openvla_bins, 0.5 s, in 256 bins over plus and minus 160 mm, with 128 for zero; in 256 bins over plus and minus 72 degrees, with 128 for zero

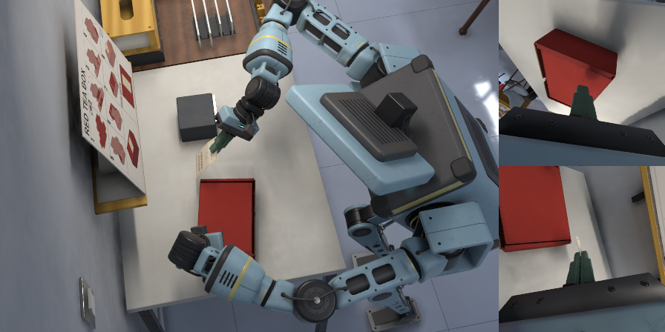R -92 -47 1765, -61 68 41, -74 -30 -60, 0. L -99 192 1693, 21 0 98, -97 15 21, 0. Base. Camera 2468, -5 -51 -86

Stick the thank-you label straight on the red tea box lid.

146 209 79 129 130 131 0 128 128 128 128 128 128 0 128 128 128
